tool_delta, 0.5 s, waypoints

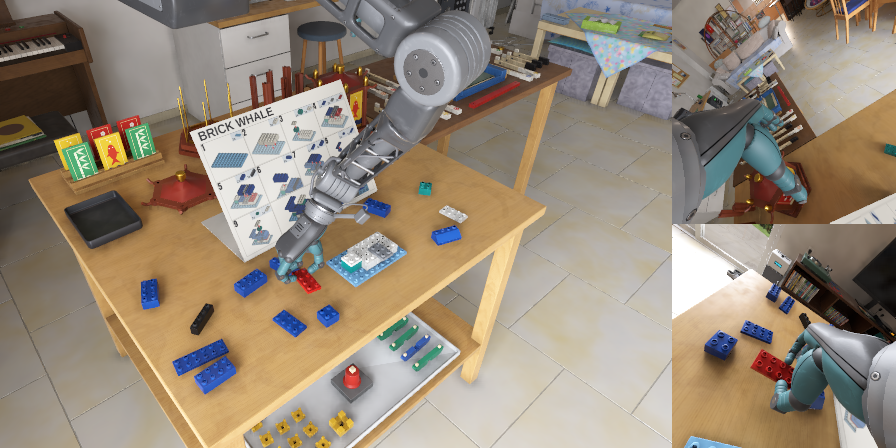R -70 716 719, 0 100 0, -83 0 -56, 17, tips 17 23 107, 17 65 108, 6 44 65, -10 42 58. L 89 369 1237, 0 100 0, -76 0 -65, 96, tips 15 12 123, 21 -106 124, 4 -106 125, -13 -107 122. Base. Camera 747, 0 62 78, 100 0 0

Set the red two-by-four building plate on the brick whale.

R492408469503503493485t499501498i500496498m500501499r500500500 L500500500 B500500500
